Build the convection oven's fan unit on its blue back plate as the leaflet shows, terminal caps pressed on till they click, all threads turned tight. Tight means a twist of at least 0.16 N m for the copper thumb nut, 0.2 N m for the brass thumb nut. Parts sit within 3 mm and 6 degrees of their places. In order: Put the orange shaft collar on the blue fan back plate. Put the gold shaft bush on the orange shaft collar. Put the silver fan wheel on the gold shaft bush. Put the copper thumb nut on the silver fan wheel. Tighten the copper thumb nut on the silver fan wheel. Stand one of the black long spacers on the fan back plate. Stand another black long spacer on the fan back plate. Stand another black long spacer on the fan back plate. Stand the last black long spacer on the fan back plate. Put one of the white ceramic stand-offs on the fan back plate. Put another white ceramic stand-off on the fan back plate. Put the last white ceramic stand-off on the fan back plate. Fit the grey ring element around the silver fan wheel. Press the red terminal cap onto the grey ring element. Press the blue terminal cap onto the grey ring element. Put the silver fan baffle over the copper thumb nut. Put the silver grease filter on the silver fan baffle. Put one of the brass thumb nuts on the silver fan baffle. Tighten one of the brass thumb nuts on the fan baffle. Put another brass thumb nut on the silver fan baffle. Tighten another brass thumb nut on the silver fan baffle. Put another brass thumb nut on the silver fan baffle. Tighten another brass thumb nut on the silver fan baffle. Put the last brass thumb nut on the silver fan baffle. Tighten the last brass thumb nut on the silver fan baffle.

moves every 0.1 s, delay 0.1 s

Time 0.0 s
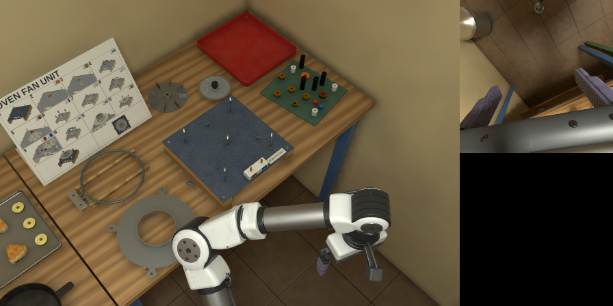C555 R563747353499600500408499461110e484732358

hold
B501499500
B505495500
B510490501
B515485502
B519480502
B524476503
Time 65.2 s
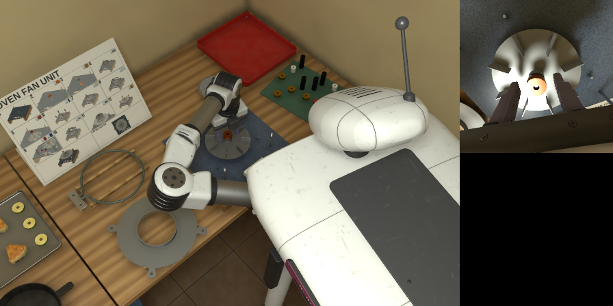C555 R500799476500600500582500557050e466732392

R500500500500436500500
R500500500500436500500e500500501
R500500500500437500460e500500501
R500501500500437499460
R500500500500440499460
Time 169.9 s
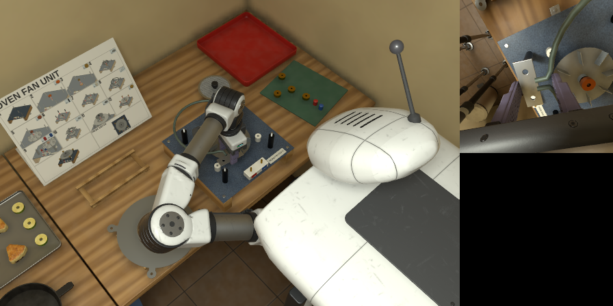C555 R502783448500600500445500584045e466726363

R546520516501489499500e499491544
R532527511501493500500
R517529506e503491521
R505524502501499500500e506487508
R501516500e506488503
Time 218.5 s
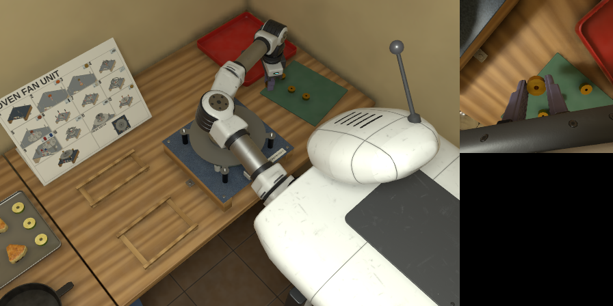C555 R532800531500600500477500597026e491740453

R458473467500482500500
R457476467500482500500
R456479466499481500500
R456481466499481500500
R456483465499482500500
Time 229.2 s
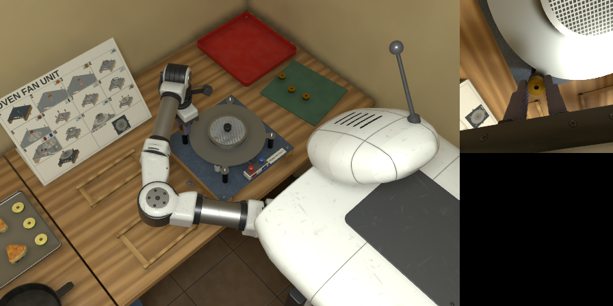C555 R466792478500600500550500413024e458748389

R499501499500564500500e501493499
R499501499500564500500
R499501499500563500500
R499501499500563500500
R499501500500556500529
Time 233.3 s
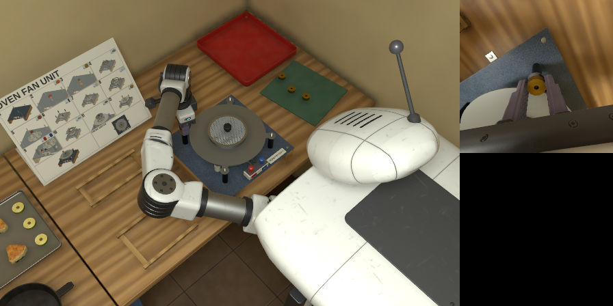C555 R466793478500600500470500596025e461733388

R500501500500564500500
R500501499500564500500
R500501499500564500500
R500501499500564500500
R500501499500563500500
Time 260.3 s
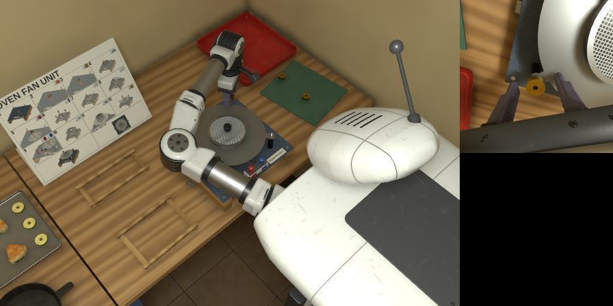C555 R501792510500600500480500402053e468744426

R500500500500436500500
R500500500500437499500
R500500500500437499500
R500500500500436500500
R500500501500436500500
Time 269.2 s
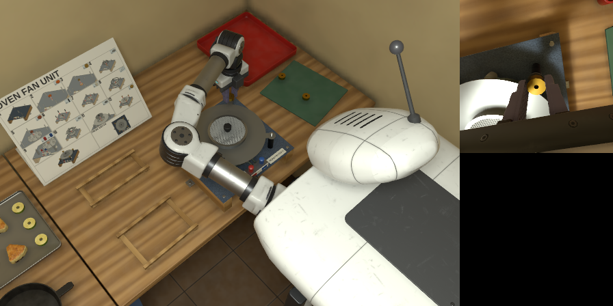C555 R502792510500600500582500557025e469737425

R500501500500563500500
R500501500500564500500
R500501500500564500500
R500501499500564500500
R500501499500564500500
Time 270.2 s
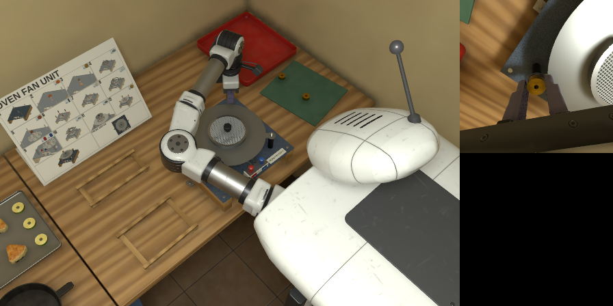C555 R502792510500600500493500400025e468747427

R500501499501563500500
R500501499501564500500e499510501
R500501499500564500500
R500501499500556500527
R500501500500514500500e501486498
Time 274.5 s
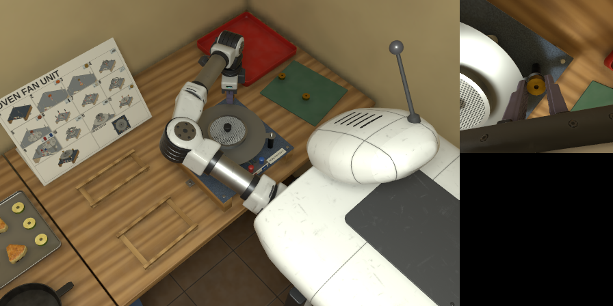C555 R502793510500600500518500598026e471732424

R500500500500563501500
R500501500500564501500
R500501500500564500500e497515503
R500501500500564500500
R500501500500564500500
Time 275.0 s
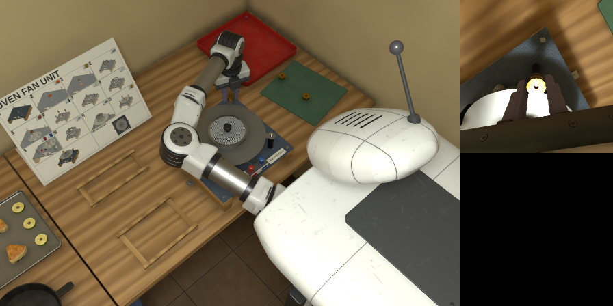C555 R502793510500600500593500537026e469739425

R500501500500564500500
R500501500500564500500
R500501500500564500500
R500501500500563500500
R500501500500563500500
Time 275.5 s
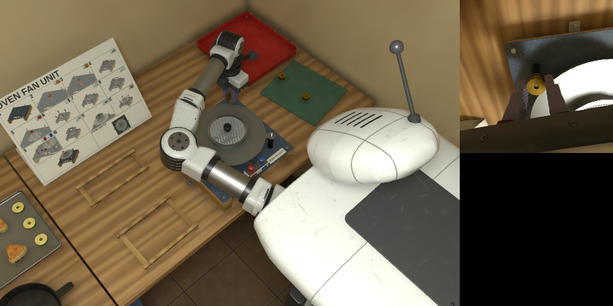C555 R502793510500600500565500424026e468744426

R500501499500564500500
R500501499500564500500
R500501499501564500500
R500501499501564500500
R500501499500564500500e499508500
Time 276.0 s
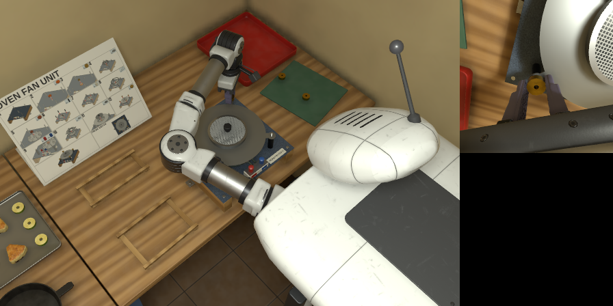C555 R502793510500600500460500408026e468747427

R500501499500564500500
R500501499500556500527
R500501499500515500500
R500501499500471500500
R500501499500446500500
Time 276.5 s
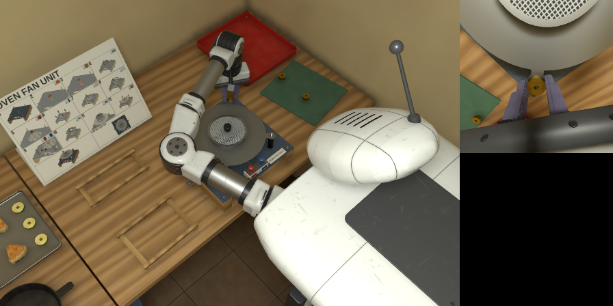C555 R502793510500600500404500472026e468750427

R500500500500440500500e500497499
R499499500500440500500
R500500501500440500500
R500500500500440500500
R500500500500440500500
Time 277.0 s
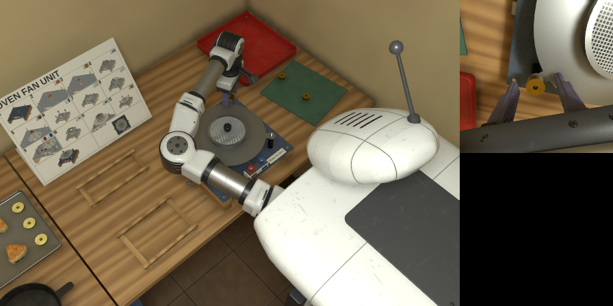C555 R501793510500600500472500404053e468748426

R500500500500441500500
R500500500500441499500
R500500500500441499500
R500500500500440500500
R500499500500440500500
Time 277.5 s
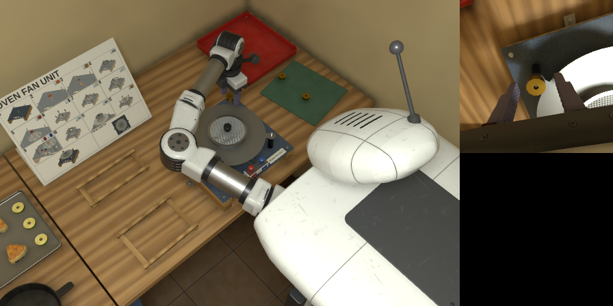C555 R501793510500600500569500428053e468744426

R501500500500441500500e501493499
R500500500500441500500
R500500500500441500500
R500500500500440500500
R500500500500440500500
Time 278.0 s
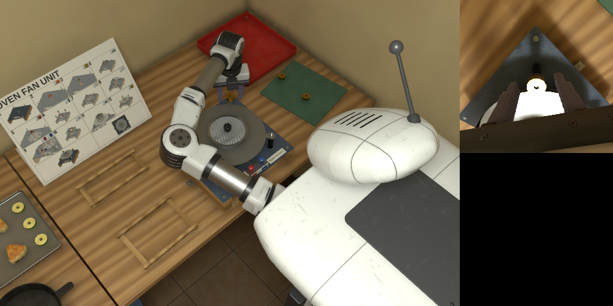C555 R501793510500600500597500524053e469739425

R500500500500440500500
R500500500500441500500e502491499
R500500500500441500500
R500500501500441500460
R500500500500440500460
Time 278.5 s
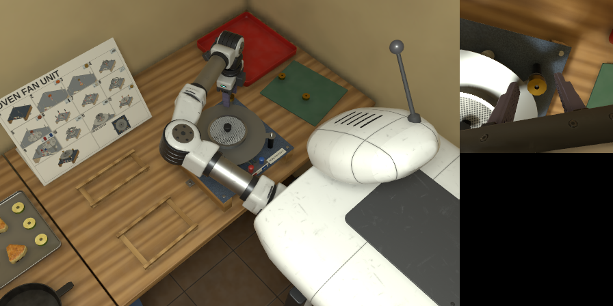C555 R501793510500600500527500596053e470734425

R500499500500444500460
R500500500500464500500
R500500500500485500460
R500500500500497500464
hold
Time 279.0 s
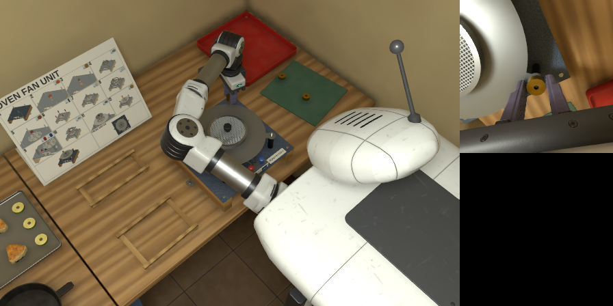C555 R502793510500600500454500589026e472729424

hold
hold
R500500500500525500500
R500500500500549500500
R500500500500562500500
R500500500500562500500
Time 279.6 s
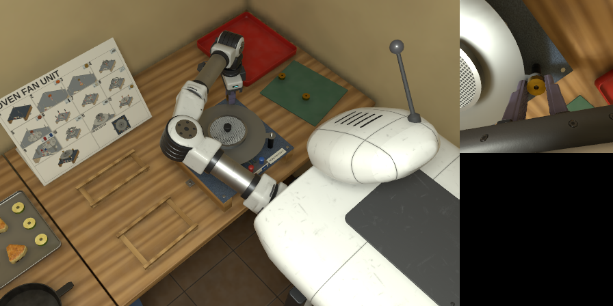C555 R502793510500600500474500597026e471731424

R500500500500562500500
R500500500500562500500e496516501
R500500500500563500500
R500500500500563500500
R500500500500562500500
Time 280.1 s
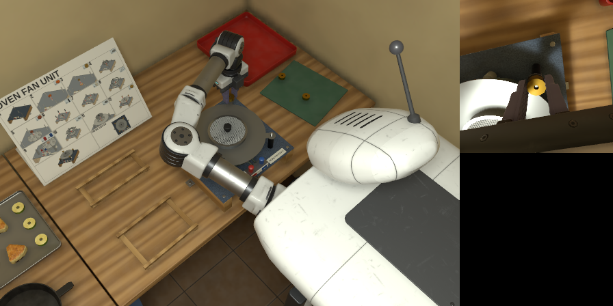C555 R502793510500600500581500558026e469738425

R500500500500562500500
R500500500500562500500
R500500500500563500500
R500500500500563500500
R500500500500562500500
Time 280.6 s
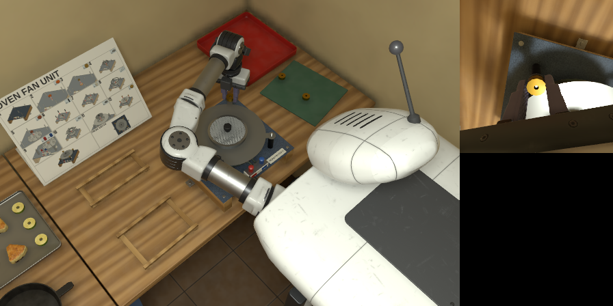C555 R502793510500600500589500454026e468743426

R500500499500562500500
R500500499500562500500
R500500499500563500500
R500500500500563500500
R500500500500562500500
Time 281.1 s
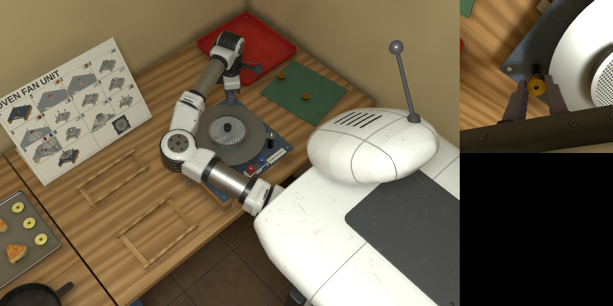C555 R502793510500600500500500400026e468746427

R500499499500558500500
R500499499500538500500
R500499499500516500500
hold
hold
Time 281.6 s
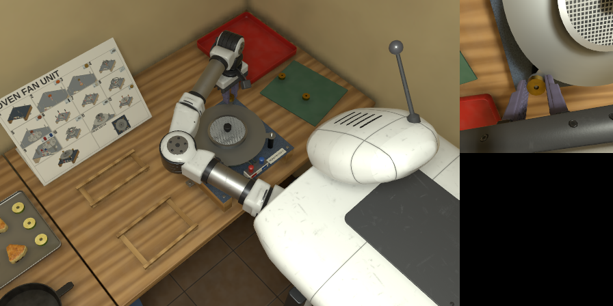C555 R502793510500600500430500429026e468749427

R500499499500512500500
R500499499500524500500
R500499499500530500500e499507500
R500499499500529500500
R499500500500519500500
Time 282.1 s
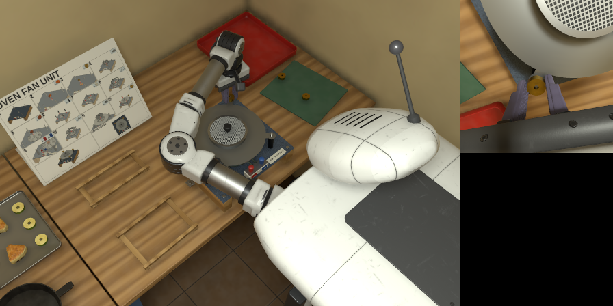C555 R502793510500600500416500446026e468750427

R499500500500508500500
hold
hold
R500500500500512500500
R500500500500524500500
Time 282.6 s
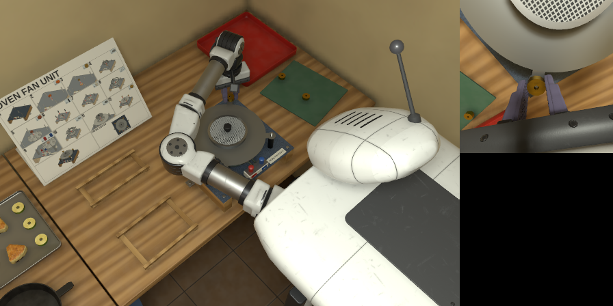C555 R502793510500600500406500466025e468751427

R500500500500531500500
R499500500500529500500
R500500500500519500500
R500500500500509500500
hold
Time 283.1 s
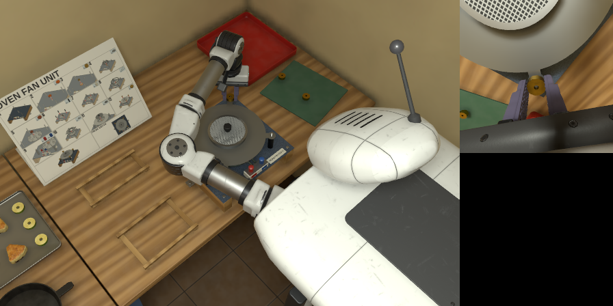C555 R502793510500600500400500507024e468751427

hold
R500500499500501500511
hold
hold
hold
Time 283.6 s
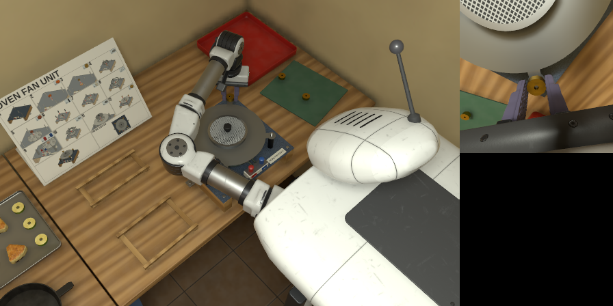C555 R502793510500600500400500508034e468751427

hold
hold
R500491501
R502480501500499500503e503483501
R510469504500495500500
R519464507500488500500e513466511
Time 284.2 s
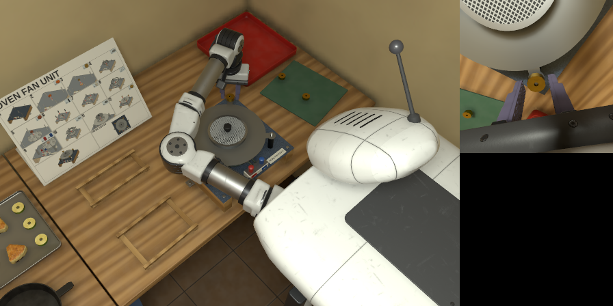C555 R502789510500600500400500509035e468749428

R529471512500476500500e518464516
R535483514500466500500e519471517
R536495514500461500500
R533502513500459500500
R531506512500459500500
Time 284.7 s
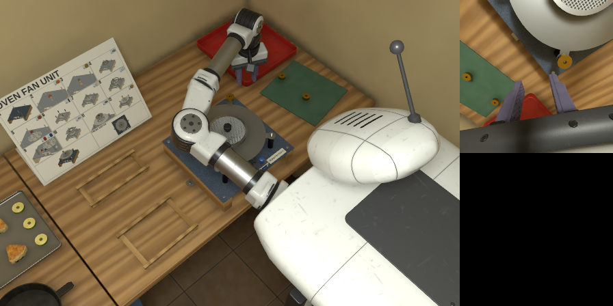C555 R516778515500600500406500465038e476734435

R530508512500459500500
R530510511500459500500e515502518
R530511511501459500500e514504517
R529513511500459499500
R528513512500459499500
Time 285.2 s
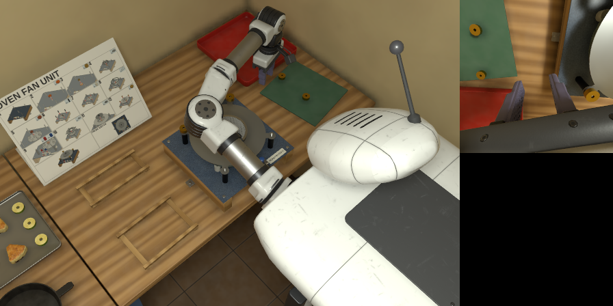C555 R532782521500600500454500411038e484734445

R528514512500459500500
R528515511500460500500
R528516510501460500500
R527517510501459500500
R527517510500459500500
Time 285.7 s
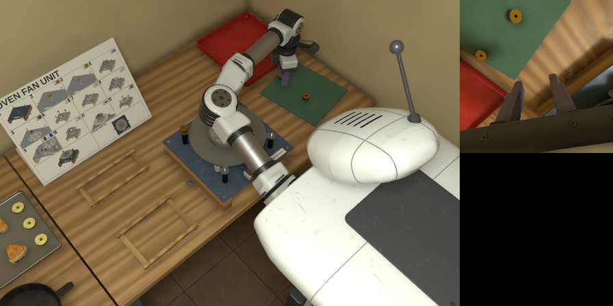C555 R546790527500600500523500403038e493734453

R526518510500459500500
R526520510500459500500
R526522510500460500500
R529527511500462500500
R530532512501466500500
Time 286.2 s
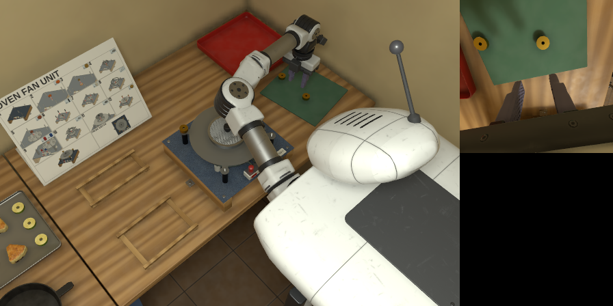C555 R559799532500600499582500442038e504736461

R523533509501478500500
R513530505501489500500
R505523502
R502515500
R500508500
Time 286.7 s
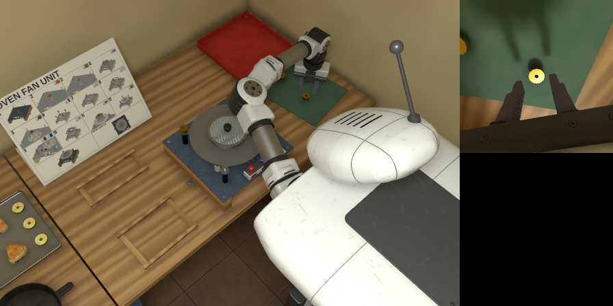C555 R569814536499600500597501474038e512743467

hold
hold
hold
R500506500
R500513499
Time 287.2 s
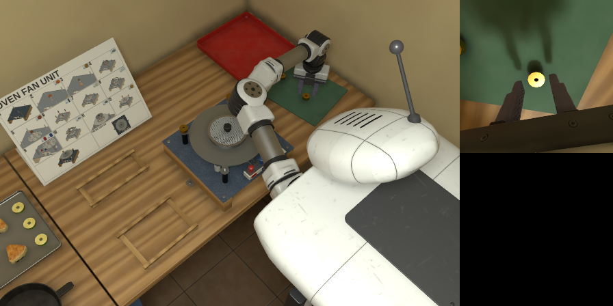C555 R569817536500600500596500474038e512744467

R500516499499500500500
R500513500
R500508500
hold
hold
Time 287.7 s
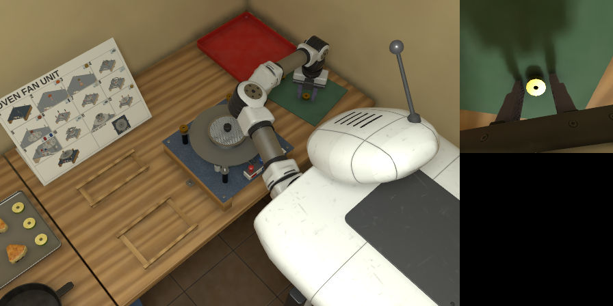C555 R569823536500600499596500474038e512747468

R500499500500500500462
hold
hold
hold
hold
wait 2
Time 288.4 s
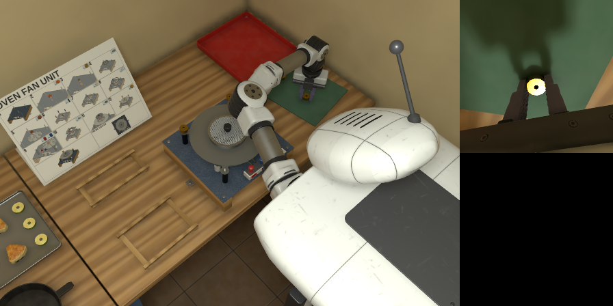C555 R569822536500600499596500474024e512747468

hold
R500491500
R498481497
R490471488500498500500
R482467477500494500500
R475466468500487499500
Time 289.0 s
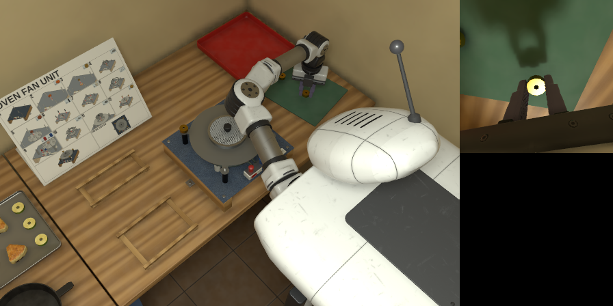C555 R566814533500600500597500475024e510743466

R471470463500479499500
R469474460499470500500e462478466
R469477460499463500500e463486466
R469479460499460500500e462496465
R468480460499459500500e463501464
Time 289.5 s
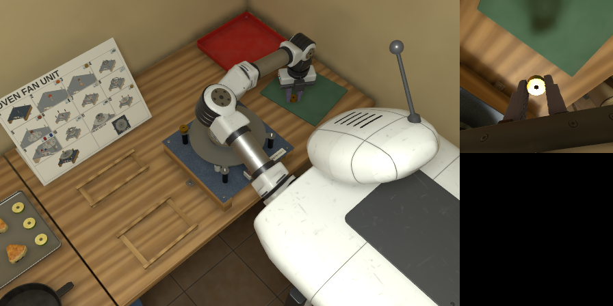C555 R552800514500600500597500522024e491731450

R468481460499458500500e466499461
R468482460499458500500e468501460
R468483459499459500500e470501457
R468484459499459500500e474498455
R468485459499459500500e475502453
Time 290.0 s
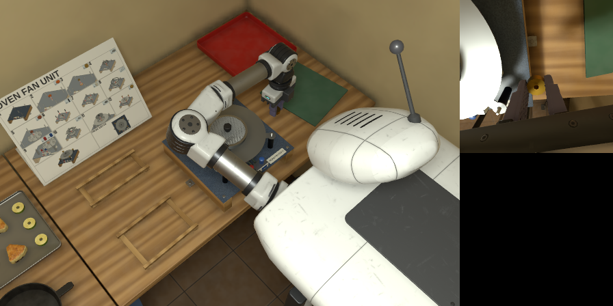C555 R536791493500600500558500581024e474731430

R468485459500459500500e479499450
R467486458500458500500e484492445
R467486458499458500500
R468487458499459500500
R468489458499459499500
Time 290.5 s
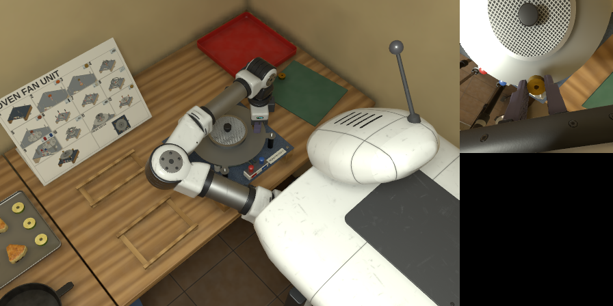C555 R521784474500600500497500600024e465727402

R466490457500461500500
R465492456500464500500e506494435
R466495456499472500500e507502437
R468499459499480500500e508508443
R476508470499489500500e506510458
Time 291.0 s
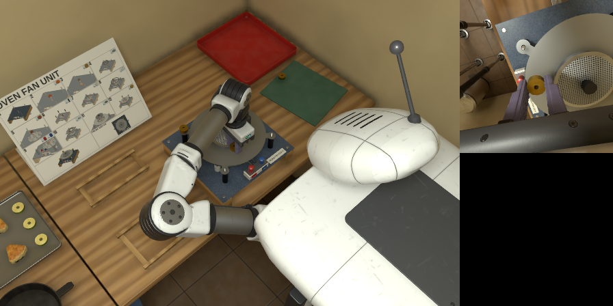C555 R504780452500600500438500578024e466723369

R486517482500495500500
R494519492
R498515498
R499508500
hold
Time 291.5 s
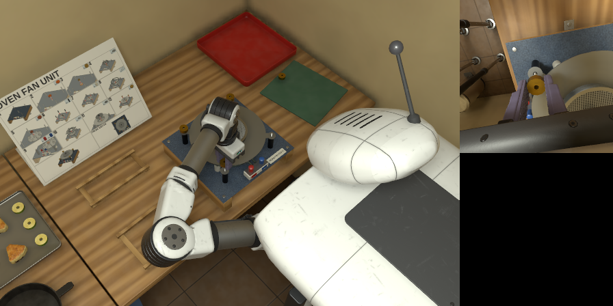C555 R497786442500600500430500571024e468728357

R500500500
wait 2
R501502500
R501504499
R501505499
R501505499
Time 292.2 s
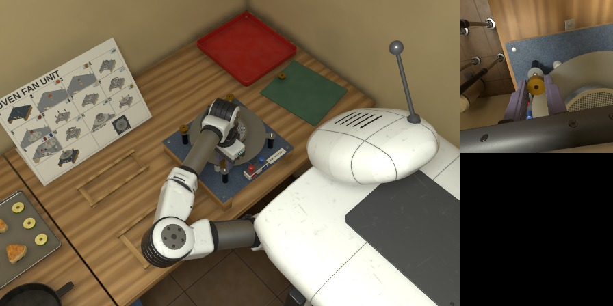C555 R497788442500600500430500571024e468728357

R500505499
R500505500
R500505500
R500505500
R500504500
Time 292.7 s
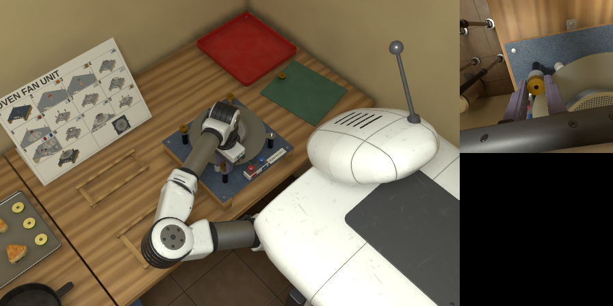C555 R497791442500600500430500571024e467729357

R500504500
R500503500
R500502500
hold
hold
R500501500500525500500
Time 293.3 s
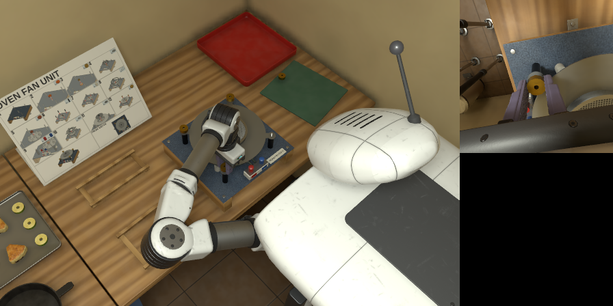C555 R497792442500600500430500571024e467729357

R500501500500550500500e490525503
R500501500500563500500
R500501499500564500500
R500501499500564500500e492529506
R500501499500564500500
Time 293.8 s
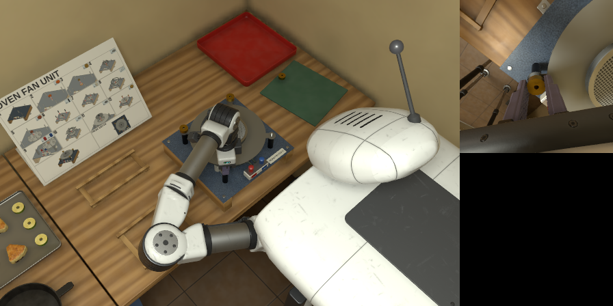C555 R497792442500600500499500600024e463739358

R500501499500564500500e495520503
R500501500500564501500e498507502
R500501499500565501500e499506502
R500501499500565500500e500501499
R500501499500564500500e500502499
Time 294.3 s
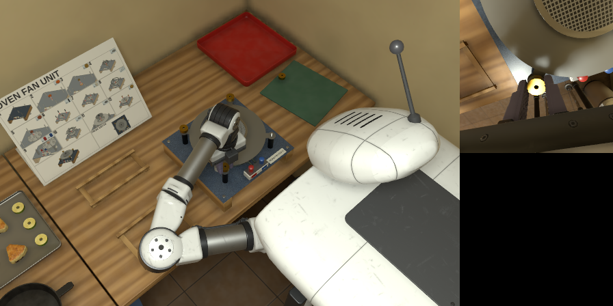C555 R497792442500600500584500554024e461747360

R500501499500564501500e501496498
R500501499500564501500
R500500499500564500500e501498500
R500500499500564500500e500501500
R500500499500564501500e501495498
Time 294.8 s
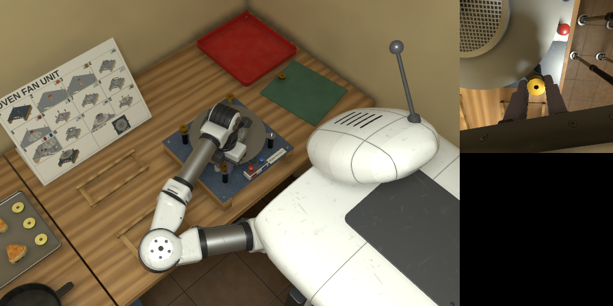C555 R497792442500600500585500447024e461748360

R500500499500564501500e500502501
R500500499500564500500e501498500
R500500499500564500500e500501500
R500500499500564501500e501497501
R500500499500564501500e500501500
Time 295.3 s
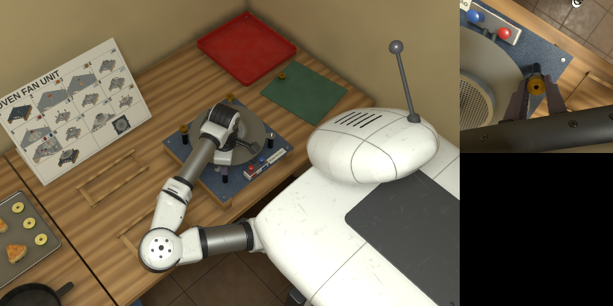C555 R497792442500600500478500402024e461747360

R500500499500564500500e501498499
R500500499500564500500e501498500
R500500499500555500529
R500500499500514500500
R500500499500468500500
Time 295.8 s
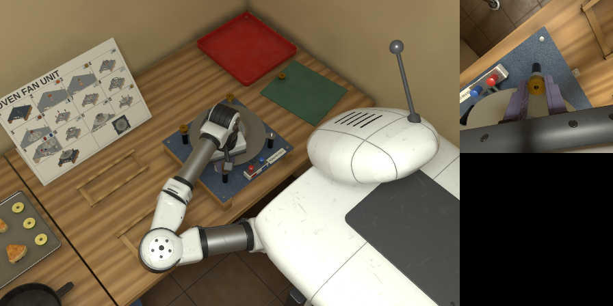C555 R497792442500600500403500474024e461748360

R500499500500442500500
R500499501500437500500
R500500500500436500500
R500500500500436500500e510470495
R500500500500436499500
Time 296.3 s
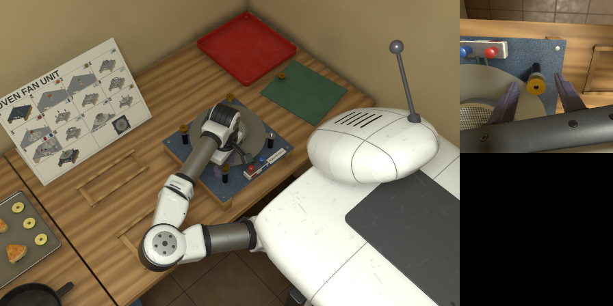C555 R497792442500600500455500411053e464738358

R500500500500437499500e507481497
R500500500500437500500e504489498
R500500500500436500500e499502500
R500500500500436500500e500500499
R500500500501436500500e500502500
